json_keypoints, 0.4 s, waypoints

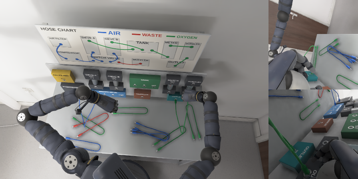R 723 -148 238, 55 7 -83, -43 88 -21, 19, tips 15 23 124, 15 71 125, 7 43 73, -10 41 66, -22 39 59. L 404 225 369, 42 -8 -90, 17 99 -1, 19, tips 15 -23 124, 15 -71 125, 6 -44 74, -10 -40 66, -22 -39 60. Base. Camera 115 -63 1442, 37 19 -91, 45 -90 -1
{"right": {"points": [656.6, -155.7, 337.9, 731.2, -164.6, 242.4, 714.7, -130.5, 234.2], "thumb": [15.3, 23.3, 124.4], "index": [14.9, 70.7, 125.4], "middle": [6.7, 43.4, 73.4], "ring": [-9.9, 40.6, 65.9], "little": [-21.5, 39.4, 59.1]}, "left": {"points": [353.7, 234.3, 477.6, 407.4, 244.2, 368.9, 400.7, 205.7, 369.1], "thumb": [14.9, -23.2, 124.0], "index": [15.3, -70.7, 125.4], "middle": [5.8, -43.7, 73.9], "ring": [-10.1, -40.2, 65.9], "little": [-21.6, -39.2, 59.8]}, "base": [0.0, 0.0, 0.000]}

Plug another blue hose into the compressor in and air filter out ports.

{"right": {"points": [602.5, -174.5, 392.4, 677.9, -183.5, 297.4, 661.6, -149.1, 289.2], "thumb": [15.8, 23.6, 124.5], "index": [14.6, 70.5, 125.5], "middle": [5.7, 43.5, 74.4], "ring": [-9.9, 39.9, 66.1], "little": [-21.2, 39.1, 58.7]}, "left": {"points": [354.1, 233.4, 477.8, 407.8, 243.0, 369.2, 401.2, 205.1, 369.4], "thumb": [15.4, -22.6, 124.0], "index": [15.1, -70.2, 125.3], "middle": [5.7, -43.5, 73.8], "ring": [-10.2, -40.2, 66.1], "little": [-21.3, -39.1, 59.8]}, "base": [-0.2, 0.0, 0.000]}
